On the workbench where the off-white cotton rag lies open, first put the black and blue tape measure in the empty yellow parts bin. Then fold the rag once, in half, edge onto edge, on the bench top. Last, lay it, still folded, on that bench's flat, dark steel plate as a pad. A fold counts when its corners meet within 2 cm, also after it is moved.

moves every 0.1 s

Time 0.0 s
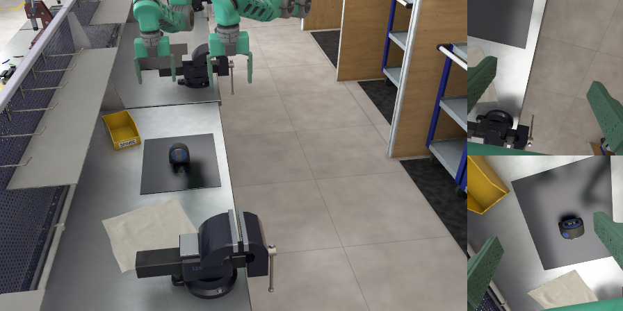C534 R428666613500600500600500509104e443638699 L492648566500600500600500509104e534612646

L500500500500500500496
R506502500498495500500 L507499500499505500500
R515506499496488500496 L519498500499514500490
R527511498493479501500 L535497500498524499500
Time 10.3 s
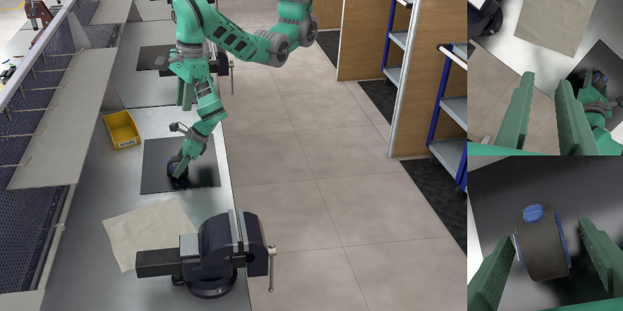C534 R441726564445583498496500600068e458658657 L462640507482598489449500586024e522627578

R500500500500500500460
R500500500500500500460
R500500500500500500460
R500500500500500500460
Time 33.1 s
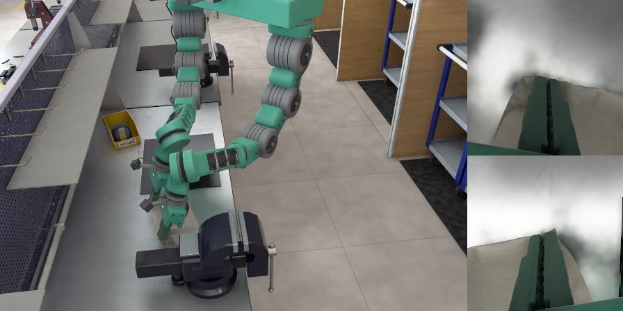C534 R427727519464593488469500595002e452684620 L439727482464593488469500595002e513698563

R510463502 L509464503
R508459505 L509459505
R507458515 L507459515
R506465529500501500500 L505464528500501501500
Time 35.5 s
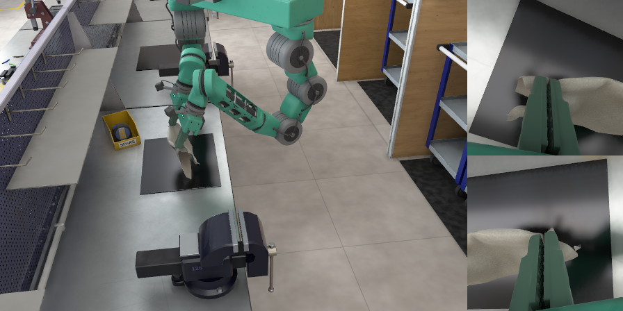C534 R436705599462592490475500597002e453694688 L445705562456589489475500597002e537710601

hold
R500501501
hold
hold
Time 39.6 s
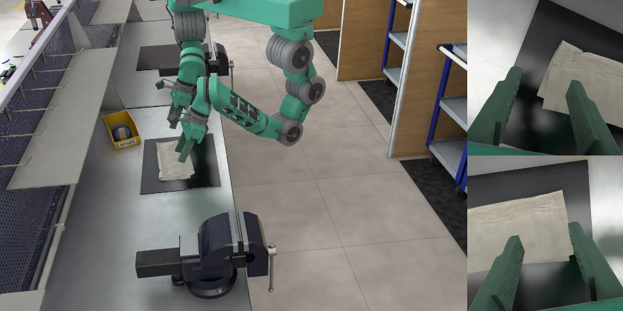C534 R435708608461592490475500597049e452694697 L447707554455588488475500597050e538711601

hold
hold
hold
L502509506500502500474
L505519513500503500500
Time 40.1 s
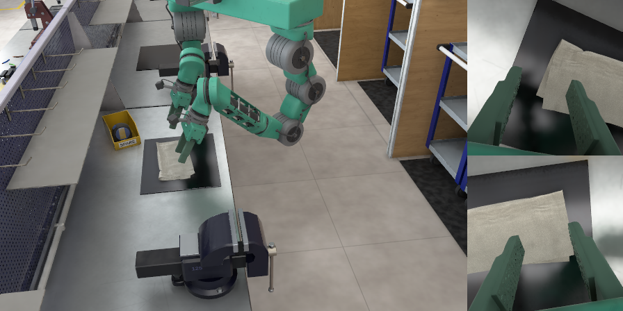C534 R435708608461592490475500597049e452694697 L447709555455588489477500597050e538711602

L507529521500504500500
L508533523500504500500
L508534524500504500500
L508534522501504500500
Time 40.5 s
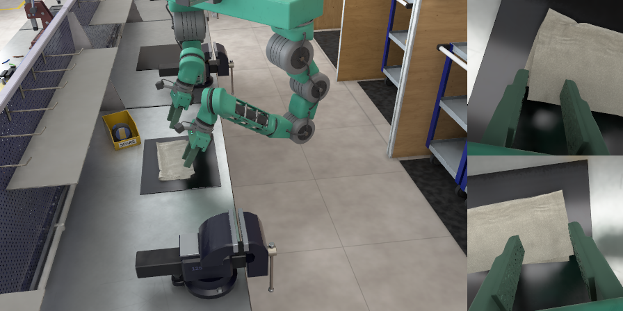C534 R435708608461592490475500597049e452694697 L450722564454588491482500598031e550713608

L505529516501503500500
L503523508500502500500
L500517503
L500513501500500500492
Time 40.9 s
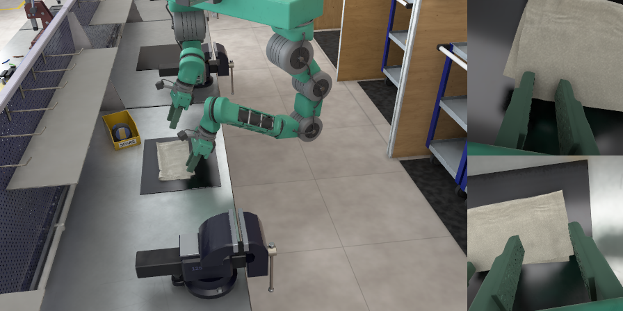C534 R435708608461592490475500597049e452694697 L451731567454589492484500599024e557714611

L500508501
L500505502500500500490
L499506503
L499506504
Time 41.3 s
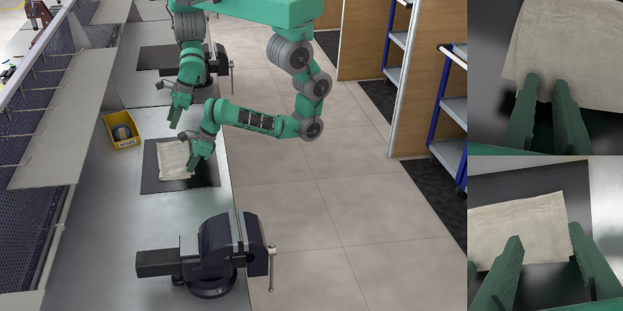C534 R435708608461592490475500597049e452694697 L451731568454588493484500599014e558713612

L499506504500500500491
L499506503500500500494
hold
L500505501500500499495
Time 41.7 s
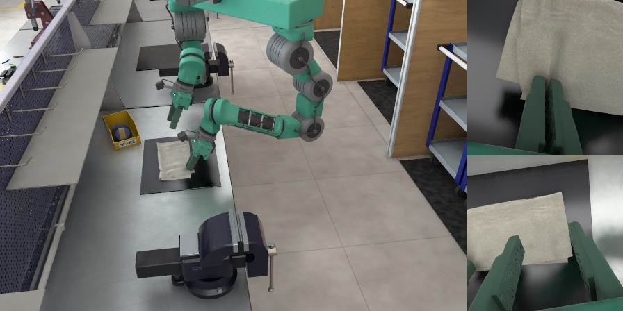C534 R435708608461592490475500597049e452694697 L450732569453588492484500599003e559713611

hold
L500503501
L499498500
L497491500
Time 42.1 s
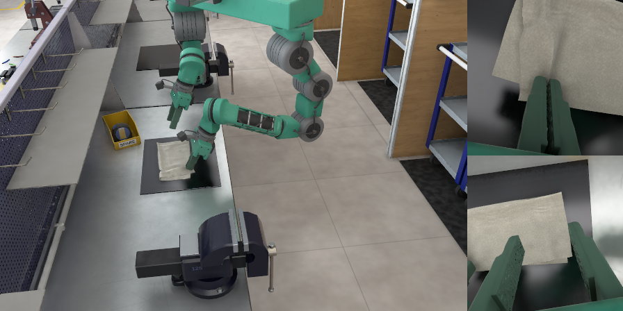C534 R435708608461592490475500597049e452694697 L450731569454588493484500599002e558714611

L492485499500501500500
L487482498500502500500
L483483497500503500500
L482485497500503500500
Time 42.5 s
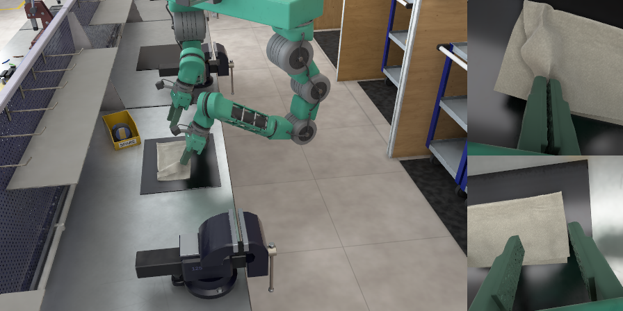C534 R435708608461592490475500597049e452694697 L445725568454588494487500599002e551714608

L489493497501503500500
L498502496501503500500
L506509496500503500500
L510513497
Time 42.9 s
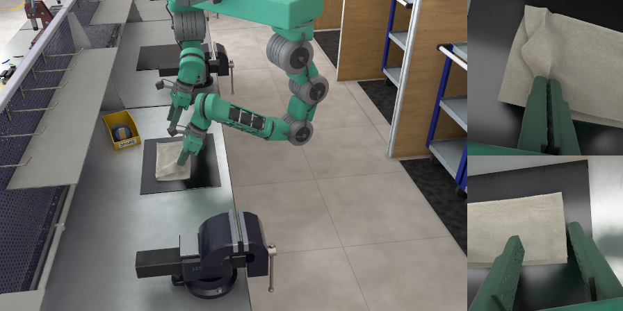C534 R435708608461592490475500597049e452694697 L445726567453588496491500600002e548714607

L509513499
L507512499
hold
hold
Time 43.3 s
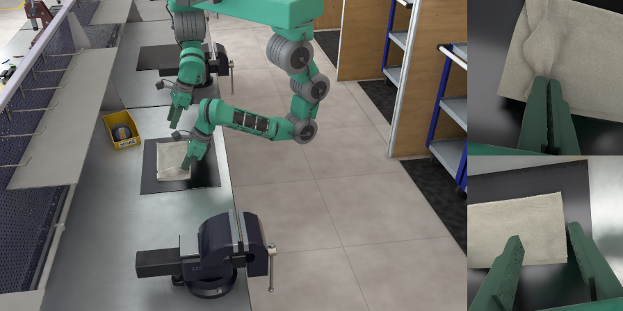C534 R435708608461592490475500597049e452694697 L447730567453588496491500600002e552714609

L500500500
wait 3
L500503500
L501506500
L502507499
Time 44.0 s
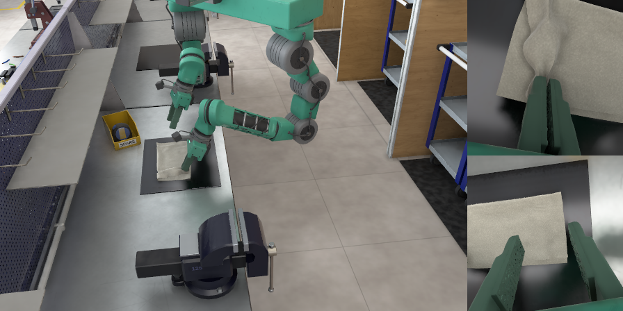C534 R435708608461592490475500597049e452694697 L447731567453588496491500600002e553714609

L502506499500500500511
L502503498
L502501497500500500522
L502500496
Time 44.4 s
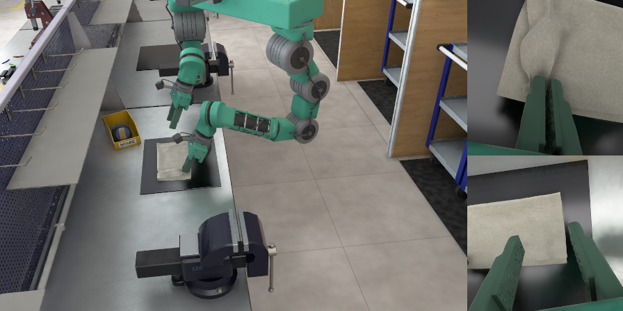C534 R435708608461592490475500597049e452694697 L448731566453588496491500600006e553714610

L502500494500500499526
L502500493
L502501493
L502502495
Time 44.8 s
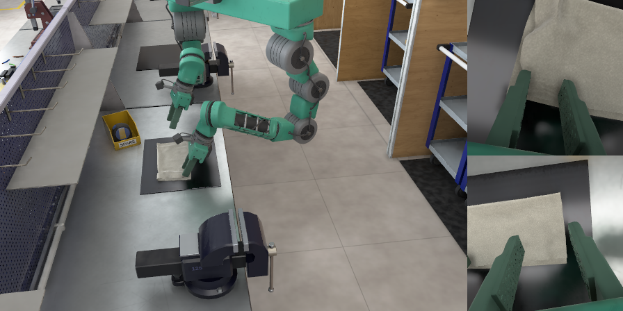C534 R435708608461592490475500597049e452694697 L448730563453588496491500600031e552714610

L501502497
L501502498500500500500
hold
hold
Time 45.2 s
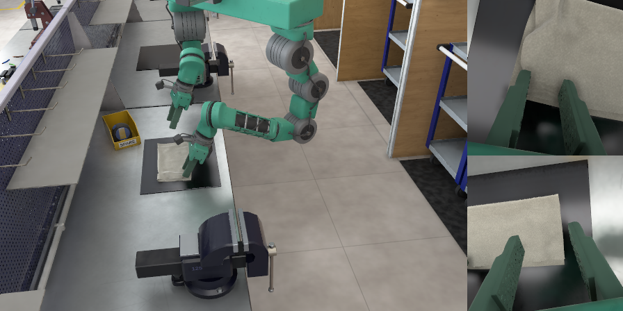C534 R435708608461592490475500597049e452694697 L449730563453588496491500600032e552714610

L500503500
hold
L500502498
L501500494
L501499489
L501499486
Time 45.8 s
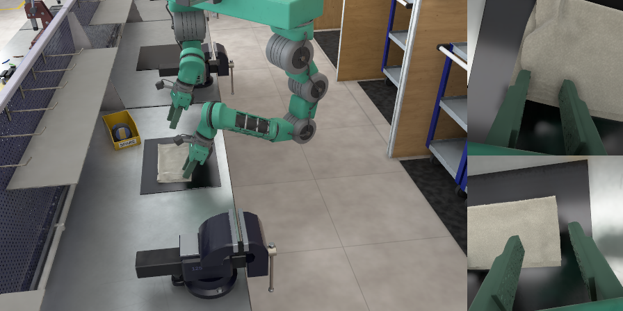C534 R435708608461592490475500597049e452694697 L449730561453588496491500600032e551715609

L501495487
L501488490
L502476494500500500511
L502462497
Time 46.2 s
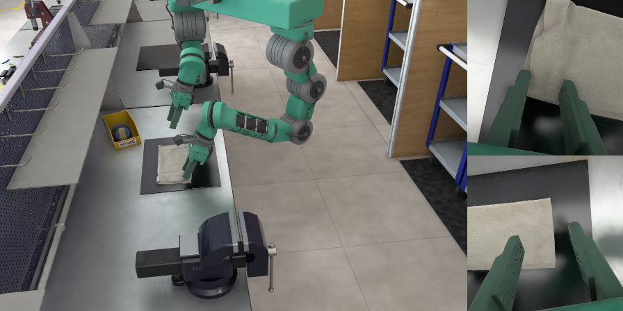C534 R435708608461592490475500597049e452694697 L449726557453588496491500600032e547714608

L502452499500500500518
L502449500
L502459500
L501478501
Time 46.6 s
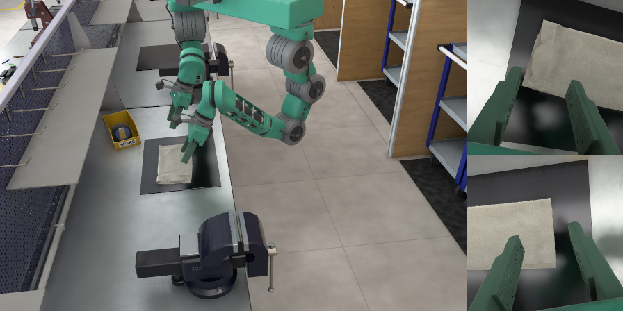C534 R435708608461592490475500597049e452694697 L450708556453588496491500600050e540711602

L500494501
hold
hold
hold
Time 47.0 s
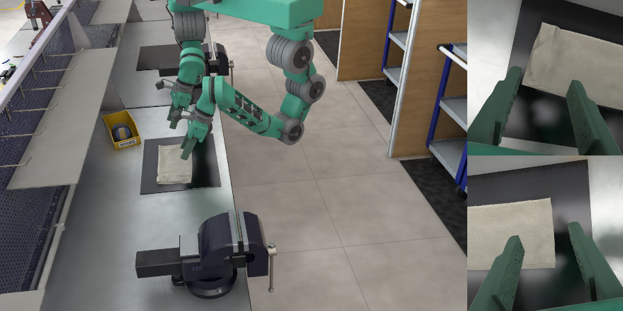C534 R435708608461592490475500597049e452694697 L450706557453588496491500600050e539711602

hold
hold
hold
hold
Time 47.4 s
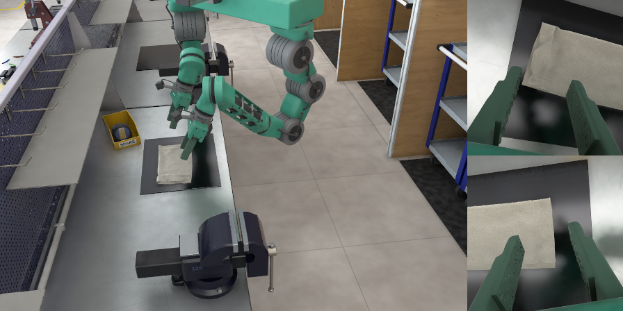C534 R435708608461592490475500597049e452694697 L450706557453588496491500600050e539711602

hold
hold
hold
hold
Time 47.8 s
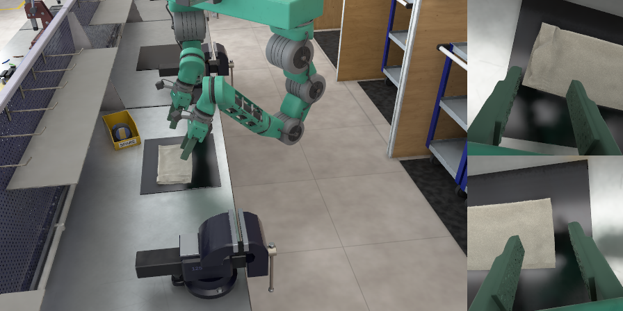C534 R435708608461592490475500597049e452694697 L450706557453588496491500600050e539711602

done
